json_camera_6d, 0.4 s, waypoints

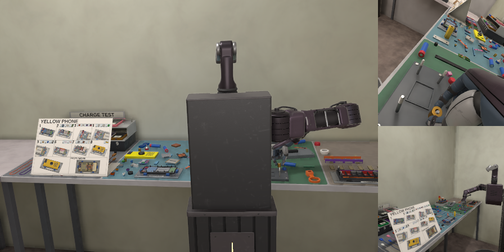R 395 163 1678, -3 100 4, -93 -5 35, 5, tips 13 26 104, 13 50 105, 5 37 59, -8 34 52, -18 33 47. Base. Camera 669, -5 -96 -26
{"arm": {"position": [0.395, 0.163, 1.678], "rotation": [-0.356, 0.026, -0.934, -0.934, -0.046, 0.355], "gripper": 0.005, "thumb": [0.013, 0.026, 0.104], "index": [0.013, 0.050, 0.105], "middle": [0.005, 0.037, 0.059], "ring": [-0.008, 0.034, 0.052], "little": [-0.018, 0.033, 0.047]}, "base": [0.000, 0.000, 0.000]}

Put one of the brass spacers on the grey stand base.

{"arm": {"position": [0.396, 0.187, 1.684], "rotation": [-0.356, 0.025, -0.934, -0.934, -0.046, 0.355], "gripper": 0.000, "thumb": [0.013, 0.033, 0.103], "index": [0.014, 0.044, 0.104], "middle": [0.005, 0.037, 0.056], "ring": [-0.008, 0.035, 0.050], "little": [-0.017, 0.034, 0.045]}, "base": [0.000, 0.000, 0.000]}
